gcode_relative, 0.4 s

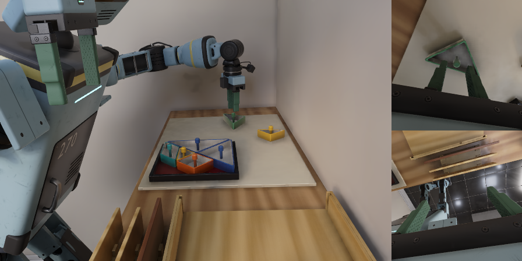R 281 -328 1231, 0 0 -100, 0 -100 0, 110. L 512 468 976, -1 1 -100, 38 -92 -1, 36. Base. Camera 485 -786 1315, -9 94 -32, 100 7 -6

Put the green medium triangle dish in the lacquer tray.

T2 G91 G1 X0.0 Y0.5 Z-5.7
